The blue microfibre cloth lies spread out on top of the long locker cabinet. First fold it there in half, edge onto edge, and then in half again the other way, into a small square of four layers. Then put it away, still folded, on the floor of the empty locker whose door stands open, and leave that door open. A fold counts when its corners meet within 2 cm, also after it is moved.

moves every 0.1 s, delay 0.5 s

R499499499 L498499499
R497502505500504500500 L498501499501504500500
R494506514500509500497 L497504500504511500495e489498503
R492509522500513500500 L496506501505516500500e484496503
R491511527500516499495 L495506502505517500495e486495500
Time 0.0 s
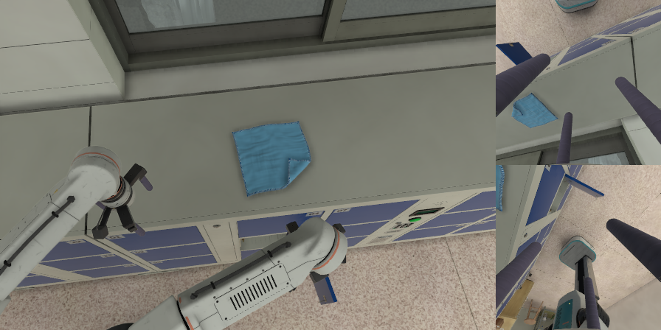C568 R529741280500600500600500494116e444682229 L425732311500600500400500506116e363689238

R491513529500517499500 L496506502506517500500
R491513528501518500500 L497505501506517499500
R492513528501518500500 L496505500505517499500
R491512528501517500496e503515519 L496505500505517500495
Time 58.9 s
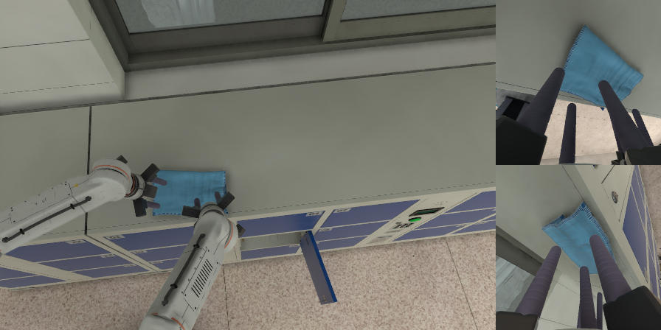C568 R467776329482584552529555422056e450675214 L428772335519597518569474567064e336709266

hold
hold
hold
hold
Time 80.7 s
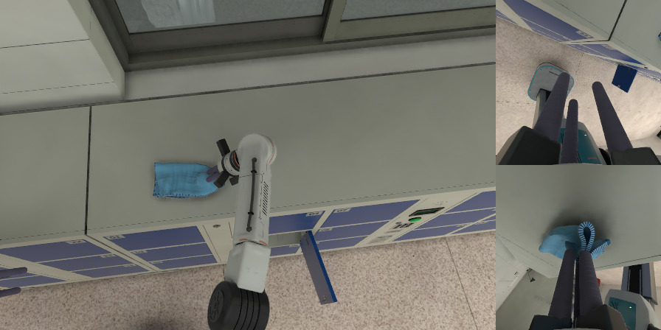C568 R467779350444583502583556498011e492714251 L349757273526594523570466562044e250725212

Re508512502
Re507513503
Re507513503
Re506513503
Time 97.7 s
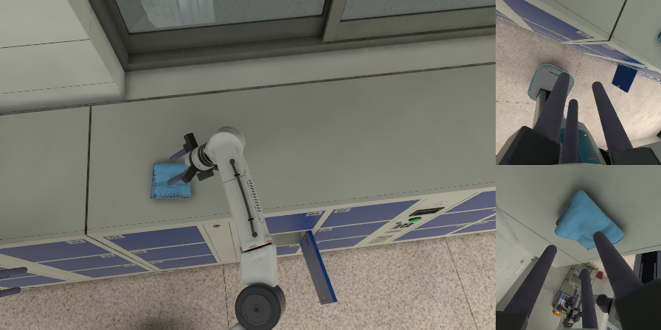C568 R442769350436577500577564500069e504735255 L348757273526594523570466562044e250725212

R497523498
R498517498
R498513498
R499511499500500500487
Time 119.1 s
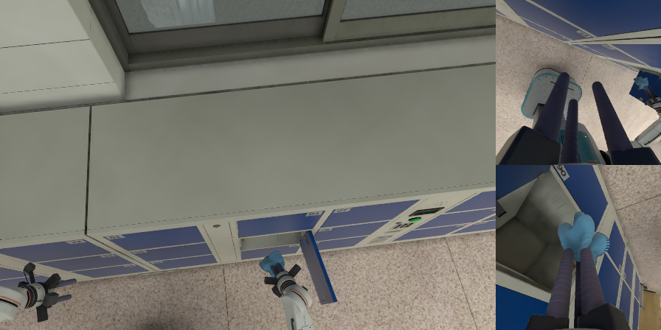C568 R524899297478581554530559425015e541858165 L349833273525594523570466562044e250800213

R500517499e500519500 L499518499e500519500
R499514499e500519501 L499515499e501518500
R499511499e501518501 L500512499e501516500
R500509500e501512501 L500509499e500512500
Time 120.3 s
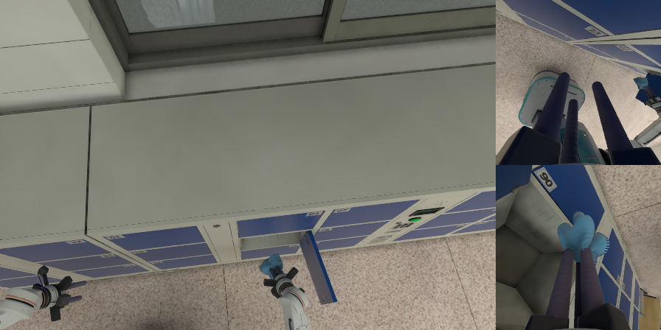C568 R524918297478581554530559425015e541879165 L349853273525594523570466562044e250821213

hold
R498501510504501501500
R497503523508501503500
R495504535512500504500
R494505542515500505500
R494504543515501505500e505487522
R494503540513501505500e505481526
R495502534510500504500e505471529
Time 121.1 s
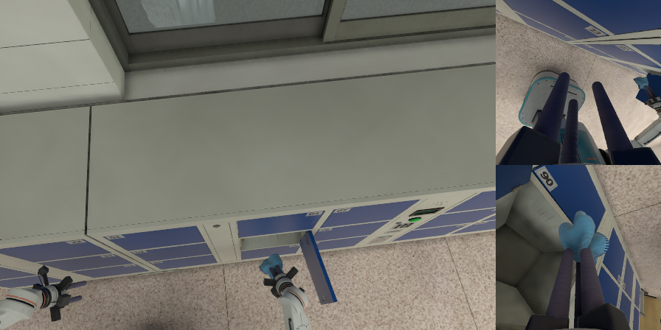C568 R523919299478580556529560426015e541879166 L349853273525594523570466562044e250821213

R497501527507501502500e505461530
R498501523505501501500e502457531 L499500499
R496501522504501501500e499464533
R496501524e496473533
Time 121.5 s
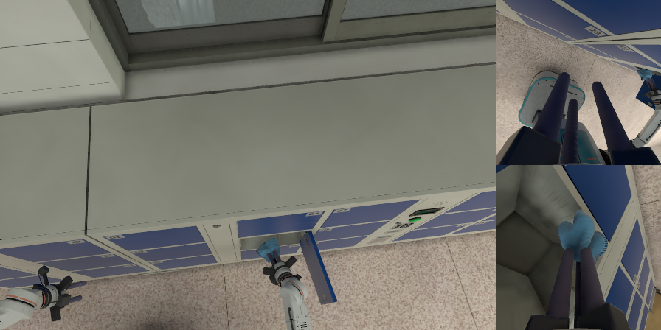C568 R521922316472566569525575438015e543874174 L349853273525594523570466562044e250821213

R495502527e494480536
R494501528502500500500e493488535
R494501531e491491536
R493501534e489495539
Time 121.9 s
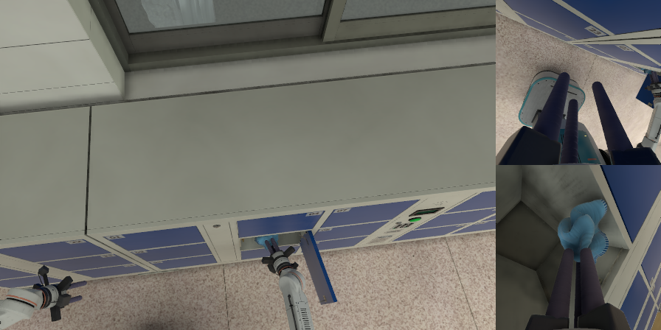C568 R519923329469557576521582447015e545858187 L349853273525594523570466562044e250821213

R492502536501501500500e487498540
R493504537502501500500e486504539
R495511527
R498521511
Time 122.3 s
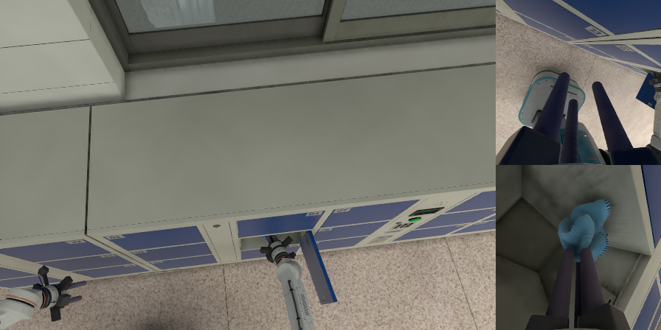C568 R517924341469555577521583449015e543849202 L349853273525594523570466562044e250821213

R502523498
R505520489
R507517484
R506516483500500501500
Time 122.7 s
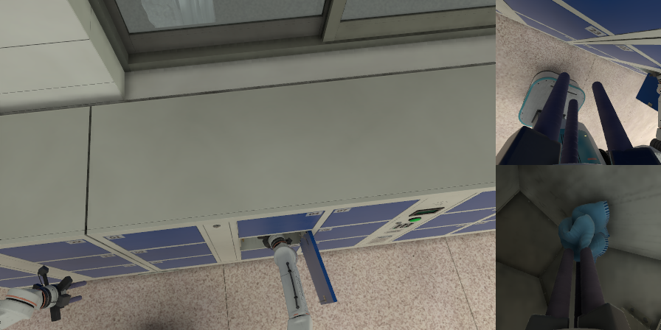C568 R514926357469554578520584450015e537848219 L349853273525594523570466562044e250821213

R505514484
R505511486
R504509489
hold
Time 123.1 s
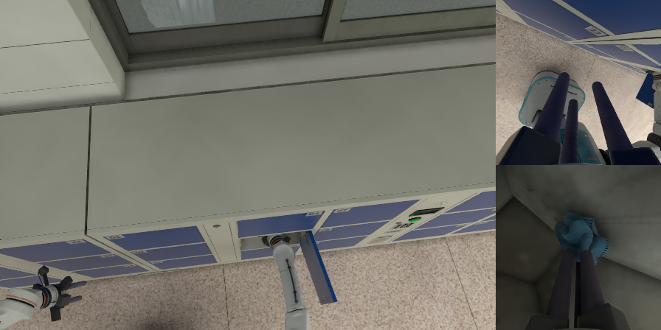C568 R514936359469554579520584450015e537856221 L349853273525594523570466562044e250821213

hold
hold
hold
R500504499498500499513
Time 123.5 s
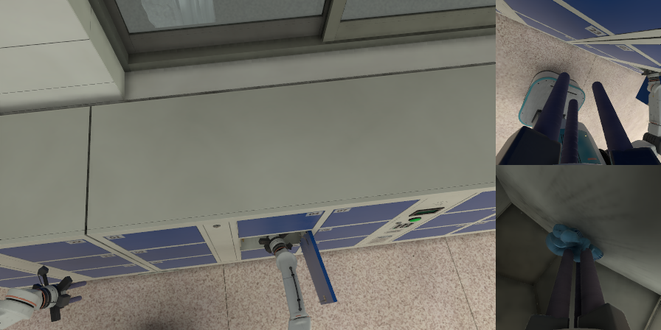C568 R517941352469552579520585451014e539860216 L348853273526594523570466562044e250821213

R500502500498500499527
R499501500499500500500
R499501501499500500533
R500502501
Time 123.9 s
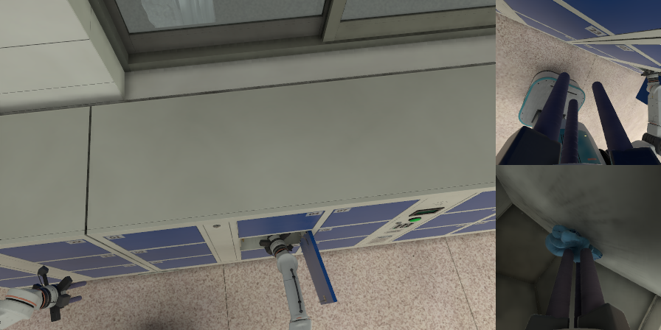C568 R517942351468552579519585452014e539861215 L348853273526594523570466562044e250821213

R500502500498500500515
R499501501
R499501500
R500494499
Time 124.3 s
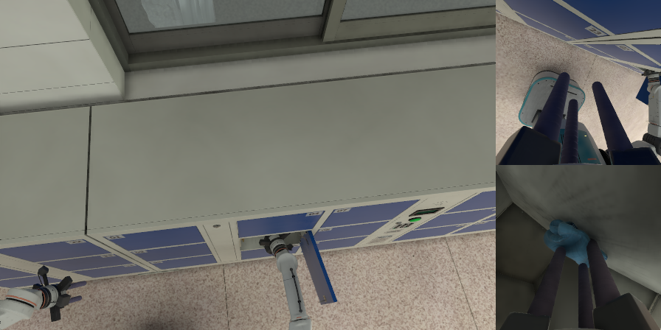C568 R517940352468552579520585452047e539860215 L348853273526594523570466562044e250821213

R500486498
R499478498
R499473498
R499473499
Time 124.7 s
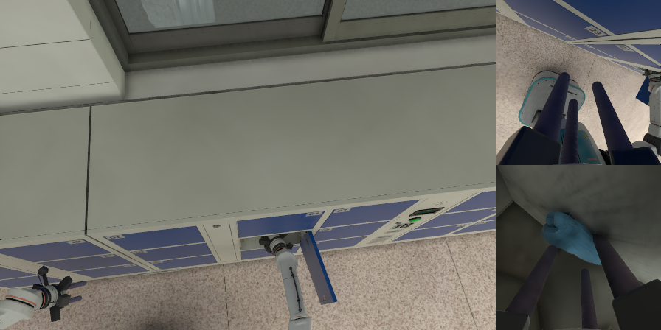C568 R517939353469553579521585452067e539859216 L348853273526594523570466562044e250821213

R500478500
R500487500500500500500
hold
hold
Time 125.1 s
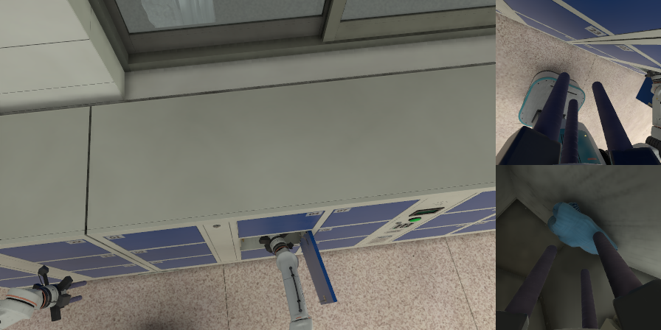C568 R517933352469553579520585451068e539854215 L349853273525594523570466562044e250821213

R498498490501500499500
R497498480502499498504
R498497473502499497500
R498498470502498497500e508506470
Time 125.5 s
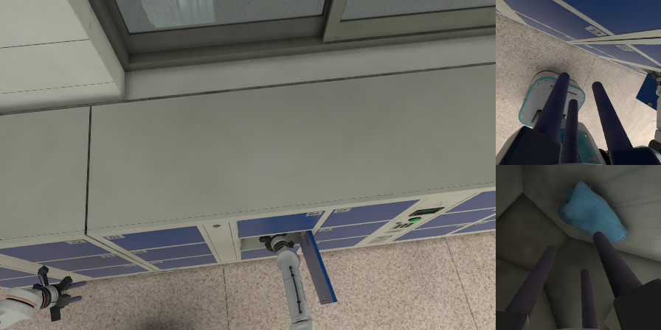C568 R517925352469553579520585451068e539849213 L349853273525594523570466562044e250821213

R497497472502498497503e508513468
R497499477501499498500
R497498482501499498500
R498498484501499498500e503512480
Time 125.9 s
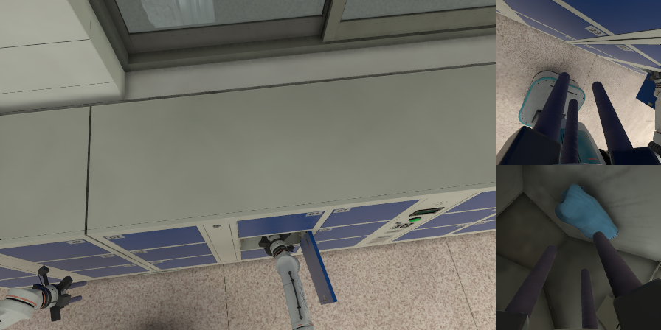C568 R516925346469553579522585452068e541849209 L349853273526594523570466562044e250821213

R498498484501499499500
R498499484501499499503
R495498483502499498500
R494498480502499497500e497540470
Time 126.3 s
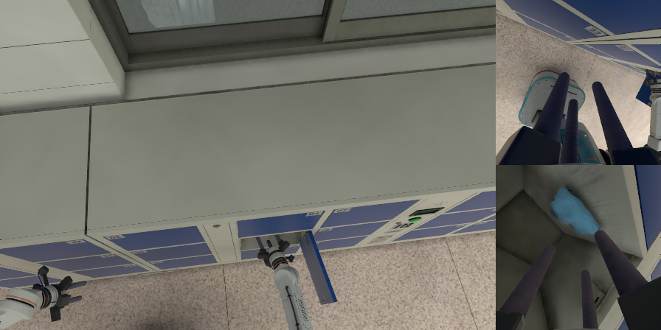C568 R515925335470552580526585455074e544852196 L349853273525594523570466562044e250821213

R494498478502499496500e495531472
R493498478503499495504
R485498479505498494500
R476499479506497492500
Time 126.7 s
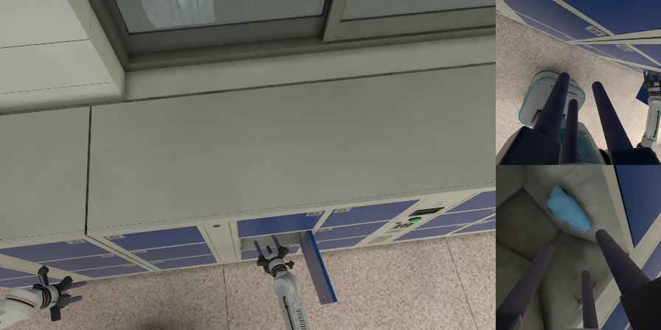C568 R514925329470551581529585457077e545860186 L349853273526594522570466562044e250821213

R470499480507497490505e489527477
R467499482508497490500e485536478
R468498485508498491500e484534482
R474498488506498492500e486526487
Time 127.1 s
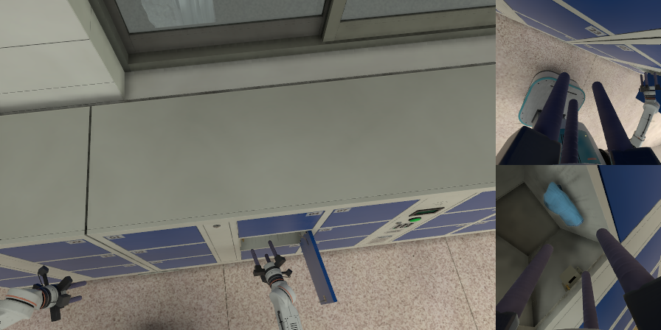C568 R511925319472549582535585461081e543876172 L349853273526594523570466562044e250821213

R483499492504498494500e490517492
R493499496e496507496
R498499499501500500503e500500499
R500499500e501498501
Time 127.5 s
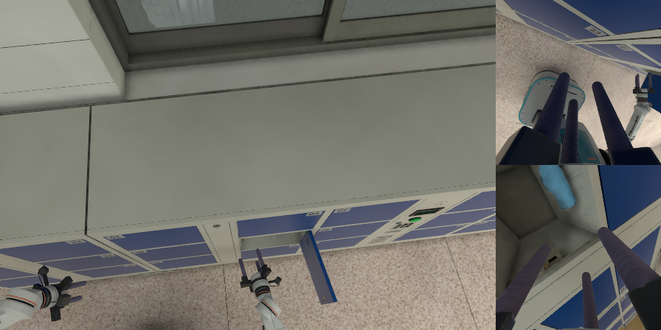C568 R498925311475544586549583472086e537888162 L349853273526594522570466562044e250821213

Re501499501
hold
hold
hold
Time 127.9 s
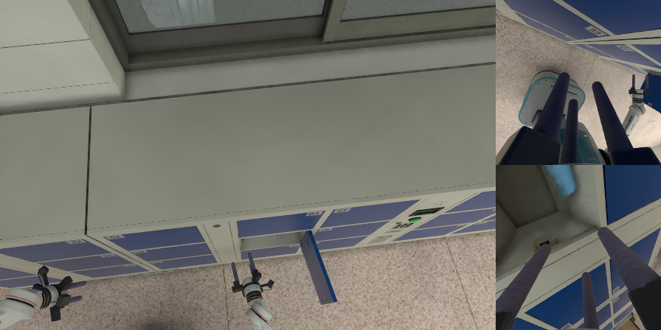C568 R492924308477541588555580477086e533897157 L349853273526594523570466562044e250821213

hold
hold
hold
R501499499
hold
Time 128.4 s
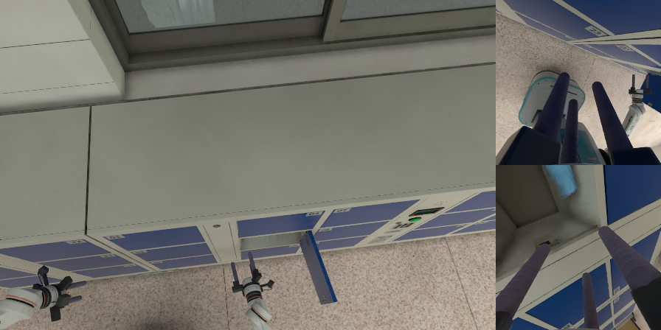C568 R492924308477541588555581477089e533896157 L349853273526594523570466562044e250821213

R500499500
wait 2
R505504504503499494482
R510508509507499487464
R512509512509500485500
R511510512509499485460
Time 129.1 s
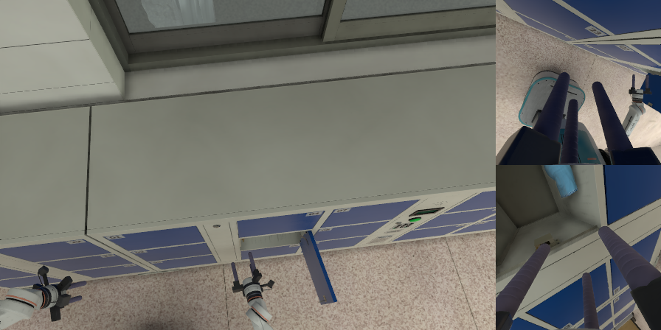C568 R492924308477541588555581477089e533896157 L349853273526594523570466562044e250821213

R511510512509499484469
R511509513509500484478
R509508517509500484500e482530509
R506506521508500484500e480532514
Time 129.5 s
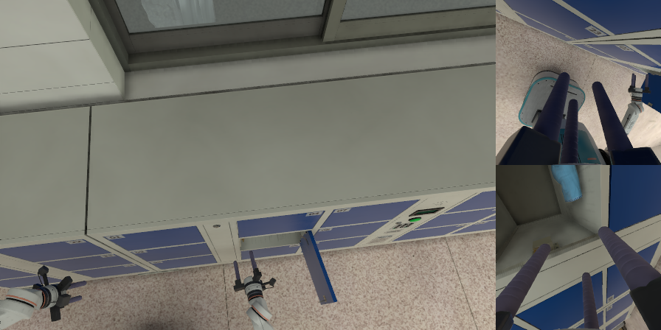C568 R495927311481537591565574483080e532898158 L349853273526594523570466562044e250821213

R503504525507500485500e481529519
R501503527506500486500e484525523
R500502525506500488500e484523522
R500501521505501490500e483520518
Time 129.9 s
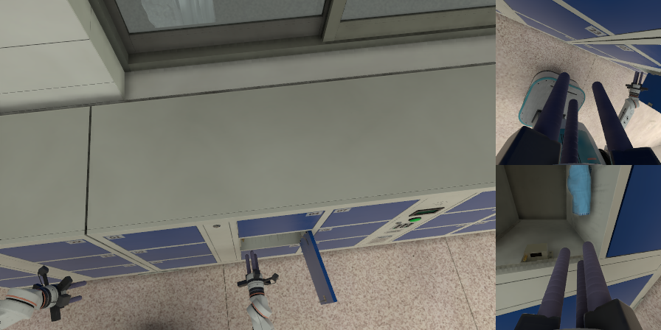C568 R500932317488529595581558493026e527908160 L349853273526594523570466562044e250821213

R500499511503501494500e489512511
R500499503e496504503
Re500501501
hold
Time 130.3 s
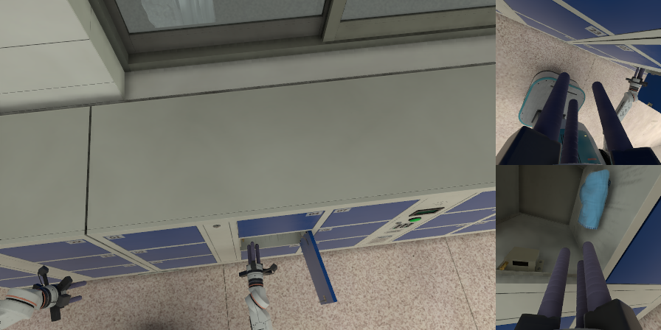C568 R501934329493520598592539498026e519921168 L349853273525594523570466562044e250821213

R500499497499500501500
R500498489498500505500
R500497479496499509500
R500496473495499513500
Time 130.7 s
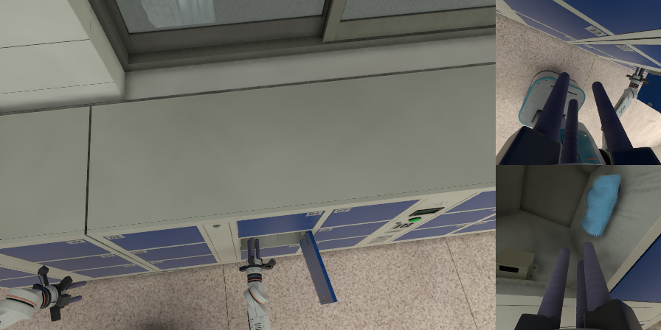C568 R501934333495517598595532499026e515926173 L349853273526594523570466562044e250821213

R500494472494500515504
R501494478493500515500
R502493485492500515506
R503493491492501515500
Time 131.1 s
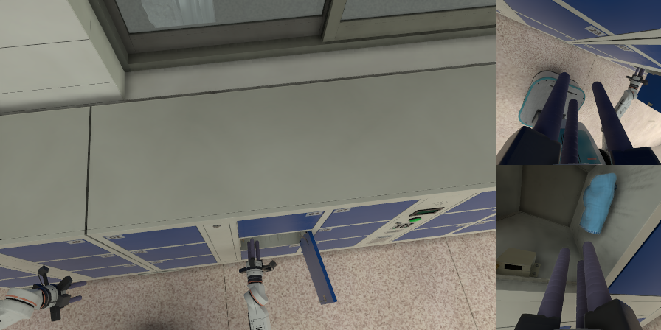C568 R501934330494519598593537498026e516925171 L349853273526594523570466562044e250821213

R504493494492501515505
R504492496492501515500
R504491498492501515505
R504492500491502515500
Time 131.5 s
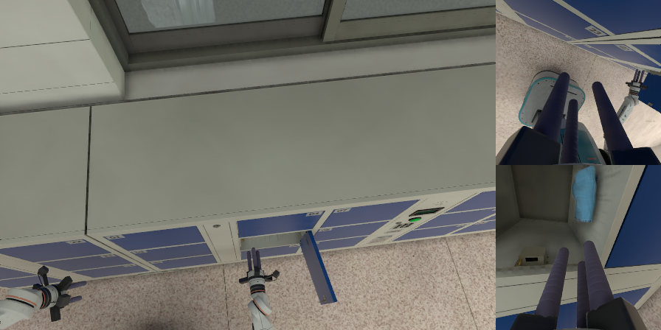C568 R502932319489527596582556494034e522916162 L349853273526594523570466562044e250821213

R505492502491502514505
R506492505491502513500
R506494508491502513503
R508497516491503511500
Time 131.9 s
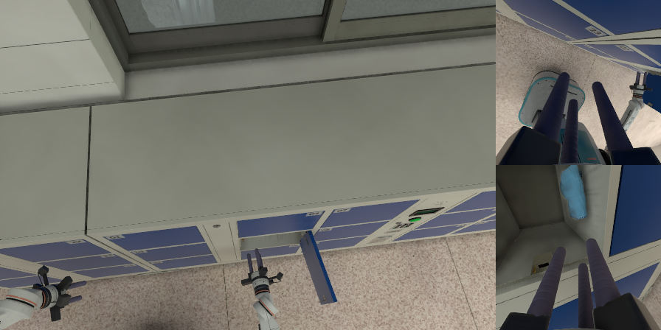C568 R503929317483536592567573484044e530904161 L349853273526594523570466562044e250821213

R510499521492504509500
R508499513495503505500e510469521
R503499503e505479510
Re503485505
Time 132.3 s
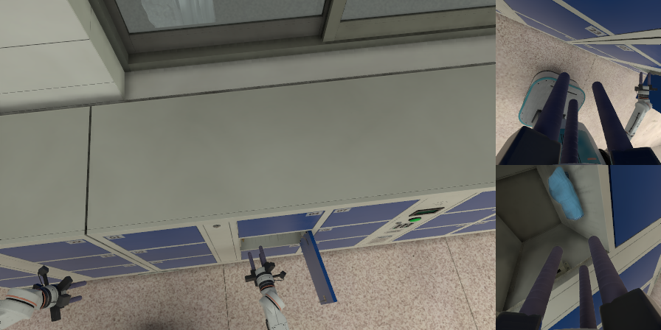C568 R506926319477544587549582472053e537892166 L349853273525594523570466562044e250821213

Re503485504
Re503485503
Re502488504
Re502488503
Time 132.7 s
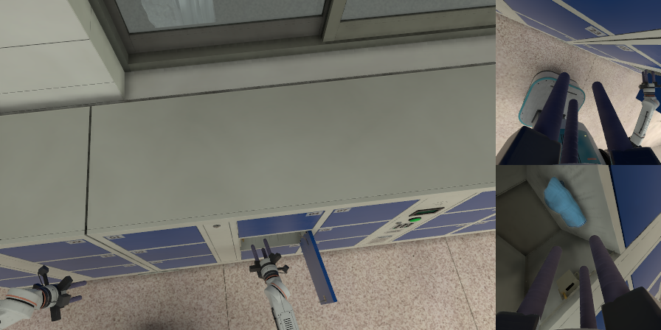C568 R509926325476550583538584461053e543878177 L349853273525594523570466562044e250821213

R500498499
Re501492503
hold
Re501493503
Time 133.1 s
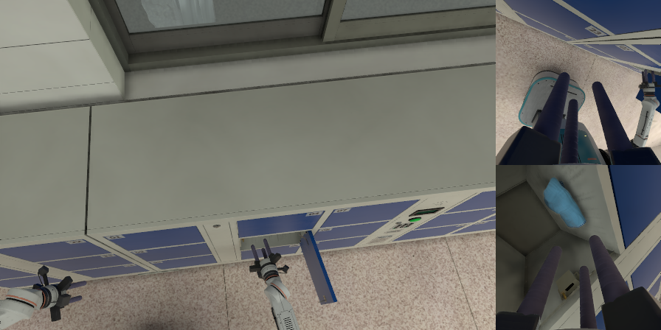C568 R509926325476549583538584462053e544872178 L349853273525594523570466562044e250821213

R500499500500501500503
R504500510497502501500
R509500522494504503505e502464536
R511502528492505505500e498462544
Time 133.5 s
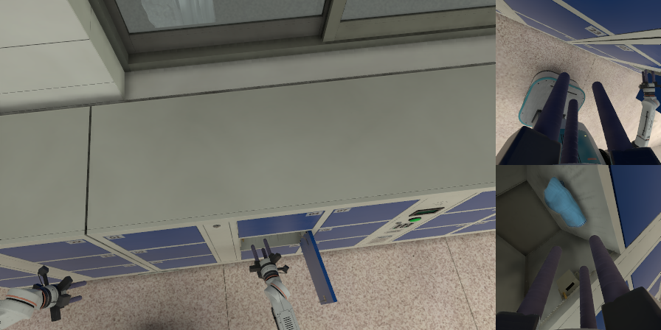C568 R509926325476549583538584462053e544868179 L349853273525594523570466562044e250821213

R512504528492506506500e494470544
R512502528492506505500e493481538
R513502528492505505504
R511502526493505505500
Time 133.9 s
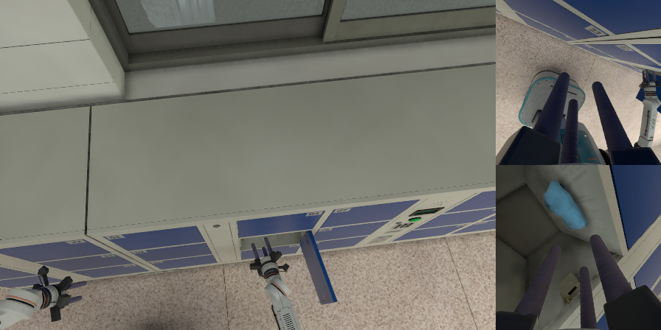C568 R510926328477552582536583458058e545864183 L349853273525594523570466562044e250821213

R510501523494505504500
R506500515496503502500
hold
R501498500
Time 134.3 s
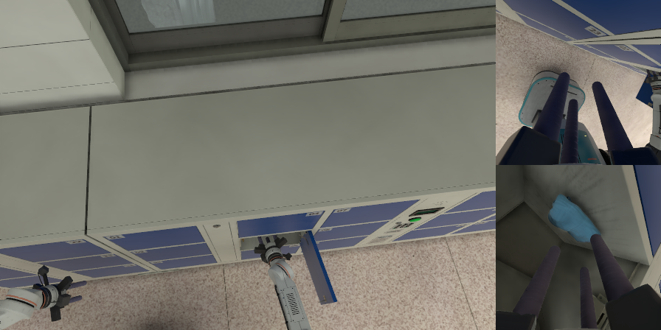C568 R516928341479560577525580445061e543851201 L349853273525594523570466562044e250821213

hold
hold
R499505503
R498514508
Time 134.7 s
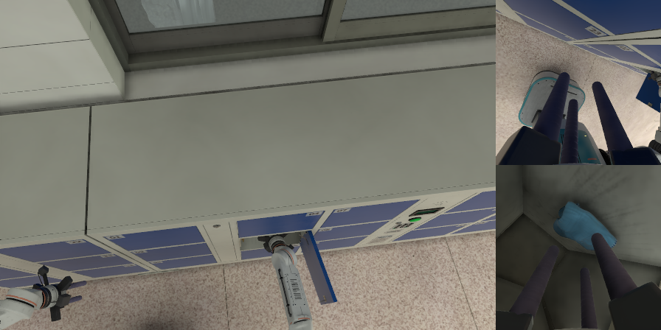C568 R519930350479565573518576438062e539848213 L349853273525594523570466562044e250821213

R497519509
R499519507
R499517504
R500516501500500500489
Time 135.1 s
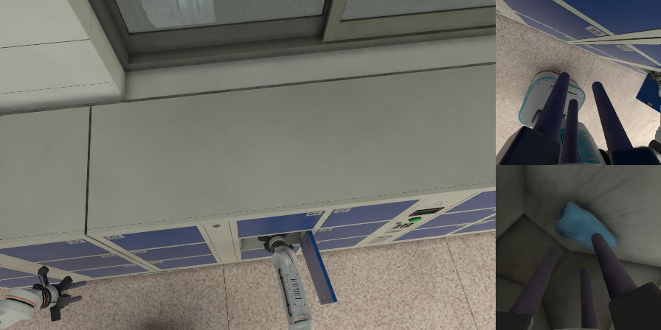C568 R519930350479564574518576438062e539848213 L349853273525594523570466562044e250821213

R499511500
R500508499500500500478
R499507498
R499505497499500501489
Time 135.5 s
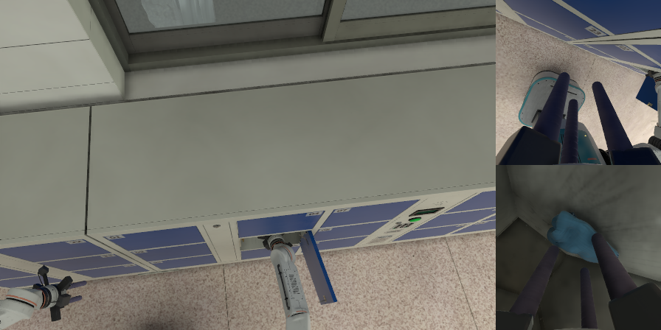C568 R518938354479565573518576438062e538851219 L349853273525594523570466562044e250821213

R500506496
R500505497499500500490
R500505496
R500504496500500500490
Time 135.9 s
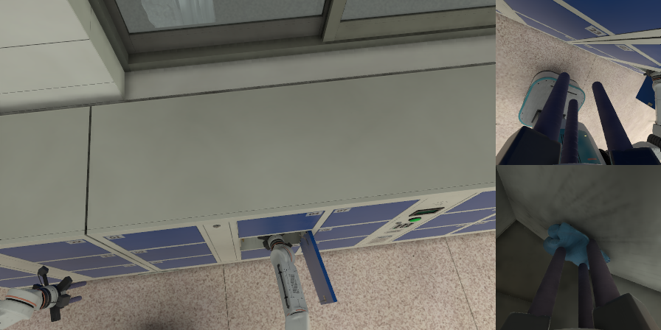C568 R519942354480564574518577439039e537854220 L349853273526594523570466562044e250821213

R500506496500500500490
R500506496499500499492
R501506496498500499492
R501505496498499500492
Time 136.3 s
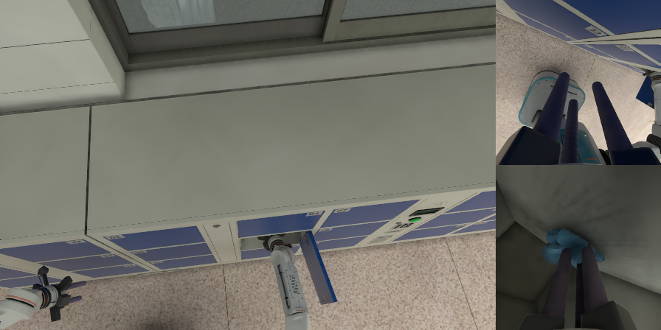C568 R519943353479564574517577438021e537855220 L348853273526594523570466562044e250821213

hold
R500504497499500500500
R500496497502500500500
R500484497506500501500
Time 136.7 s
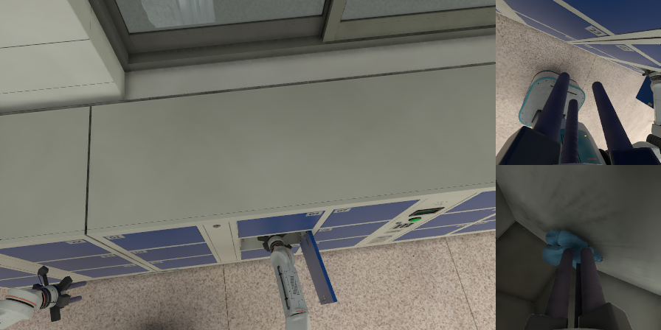C568 R519943353480564575517577439016e537855220 L348853273526594523570466562044e250821213

R499470499510500503500
R498461500513500504500
R498464500513500504500
R498474501510500503500
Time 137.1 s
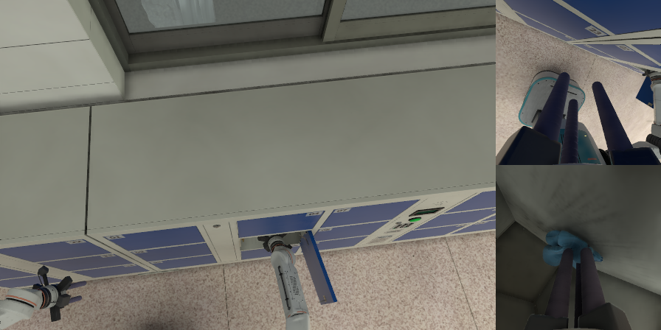C568 R519943352479563575517578439016e538855219 L348853273526594523570466562044e250821213

R498481502508500502500
R497483503507500502500
R498483502507500502500
R497484503507499502500
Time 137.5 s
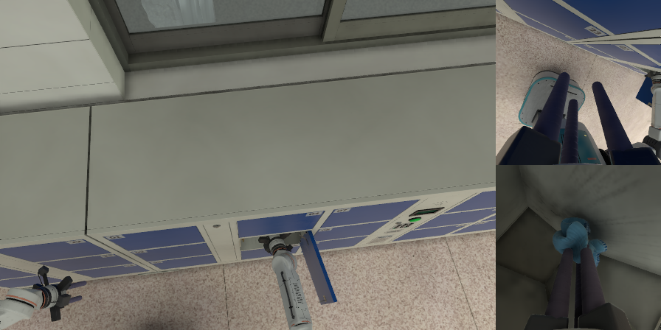C568 R519931352477550583514586452016e541858211 L349853273526594523570466562044e250821213

R498486505506500502500
R498487507506500501500
R497487507506500501500
R497488506506500502500e498513501
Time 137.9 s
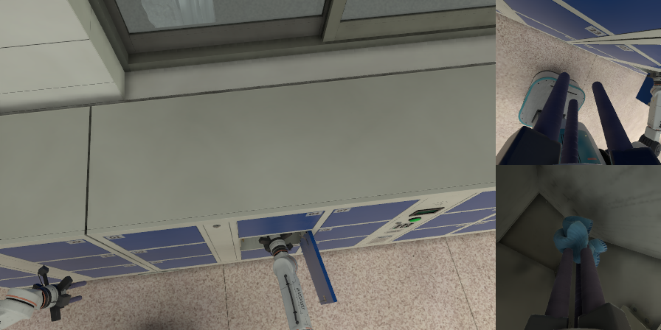C568 R518923353475539588511592462015e542863205 L349853273526594523570466562044e250821213

R497488506506500502500e498512501
R497488511506500501500
R494490522506500501500
R491492531505500502500
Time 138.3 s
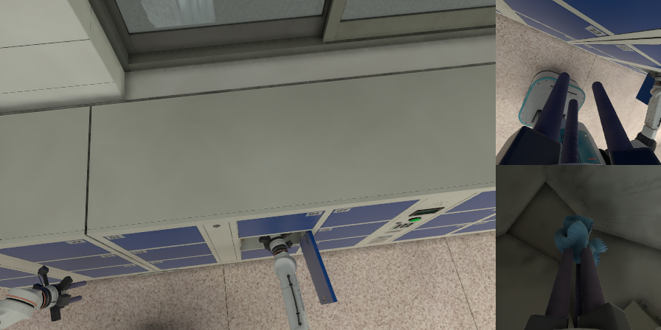C568 R517918356474531591509595470015e542869203 L349853273526594523570466562044e250821213

R490495535
R490496533
R492497528
R494498520
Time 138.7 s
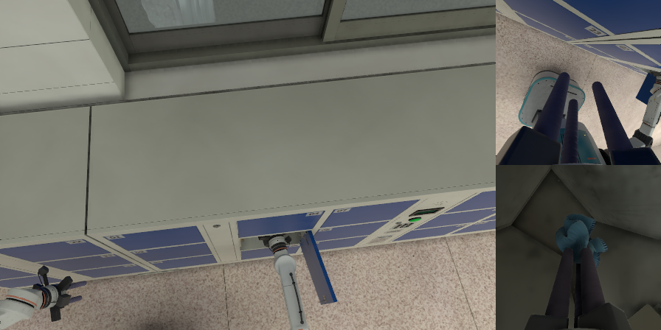C568 R516913360473523594507597478015e541874204 L349853273526594523570466562044e250821213

R497498510
hold
hold
hold
